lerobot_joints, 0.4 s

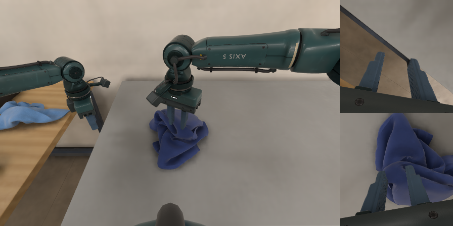R joints 104 16 -103 90 -77 82 100, 461 -22 332, 0 0 -100, 48 88 0, 28. L joints 93 45 -104 81 94 -78 -27, 536 279 257, 1 -1 -100, -89 -46 0, 36. Torso joints 363. Base. Head 0 41. Camera 114 0 674, 75 0 -66, 0 -100 0
{"right_j1.pos": 103.6, "right_j2.pos": 16.1, "right_j3.pos": -102.7, "right_j4.pos": 89.7, "right_j5.pos": -77.0, "right_j6.pos": 81.6, "right_j7.pos": 99.8, "right_grip.pos": 25, "left_j1.pos": 93.3, "left_j2.pos": 45.3, "left_j3.pos": -104.0, "left_j4.pos": 81.3, "left_j5.pos": 94.5, "left_j6.pos": -78.0, "left_j7.pos": -27.3, "left_grip.pos": 32, "t1.pos": 363.2, "forward.pos": 0.0, "left.pos": 0.0, "turn_left.pos": 0.0, "pan.pos": 0.1, "tilt.pos": 41.3}

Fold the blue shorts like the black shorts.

{"right_j1.pos": 102.9, "right_j2.pos": 10.8, "right_j3.pos": -103.5, "right_j4.pos": 84.4, "right_j5.pos": -76.1, "right_j6.pos": 80.4, "right_j7.pos": 116.7, "right_grip.pos": 25, "left_j1.pos": 93.3, "left_j2.pos": 45.3, "left_j3.pos": -104.0, "left_j4.pos": 81.3, "left_j5.pos": 94.5, "left_j6.pos": -78.0, "left_j7.pos": -27.3, "left_grip.pos": 32, "t1.pos": 363.2, "forward.pos": -0.1, "left.pos": -0.1, "turn_left.pos": 0.0, "pan.pos": 0.1, "tilt.pos": 41.3}
